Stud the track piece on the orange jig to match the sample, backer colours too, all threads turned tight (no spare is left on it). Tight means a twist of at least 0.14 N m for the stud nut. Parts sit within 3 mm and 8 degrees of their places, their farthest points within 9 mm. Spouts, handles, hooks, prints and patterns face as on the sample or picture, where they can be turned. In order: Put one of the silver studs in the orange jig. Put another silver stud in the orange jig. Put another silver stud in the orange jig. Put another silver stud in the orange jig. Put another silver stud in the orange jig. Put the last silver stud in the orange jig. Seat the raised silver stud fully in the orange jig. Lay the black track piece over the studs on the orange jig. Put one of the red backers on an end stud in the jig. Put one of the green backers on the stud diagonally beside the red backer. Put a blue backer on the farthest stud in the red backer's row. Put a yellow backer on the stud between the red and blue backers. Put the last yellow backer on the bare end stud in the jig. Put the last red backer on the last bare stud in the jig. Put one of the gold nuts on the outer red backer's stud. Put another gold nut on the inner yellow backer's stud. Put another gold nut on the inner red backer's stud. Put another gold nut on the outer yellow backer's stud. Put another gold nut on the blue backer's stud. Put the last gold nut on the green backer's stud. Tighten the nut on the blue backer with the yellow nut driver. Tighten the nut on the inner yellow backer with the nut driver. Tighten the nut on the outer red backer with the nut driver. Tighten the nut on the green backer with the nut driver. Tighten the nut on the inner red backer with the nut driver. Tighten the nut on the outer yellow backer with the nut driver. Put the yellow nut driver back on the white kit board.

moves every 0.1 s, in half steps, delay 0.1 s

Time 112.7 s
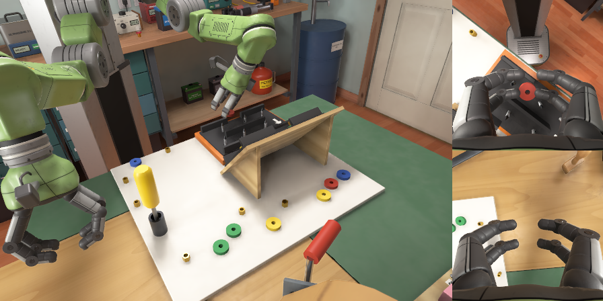C536 R429595321515594470410500456030t518477631i518523630m482523630r482477630e412557414 L488610454458589519543501590016t518520629i518488628m482481630r482520631e464550500

L590490546501546497500
L580498540499540498500
L566506532499532498500
Re500502500 L541516521501520497500e524478489
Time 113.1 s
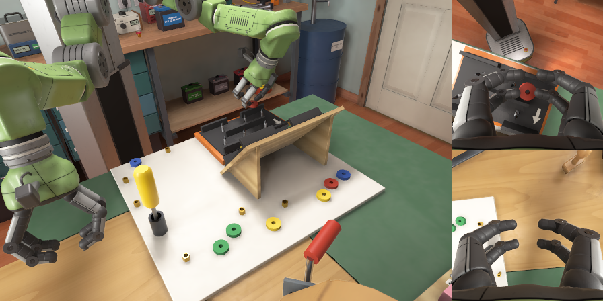C536 R429595321515594469410500456030t518477631i518523630m482523630r482477630e412557414 L507609463467589531569501572016t518520629i518488628m482481630r482520631e472542497

L518518508501510497500e511488491
L504514503e504502495
L499508503e500506500
hold
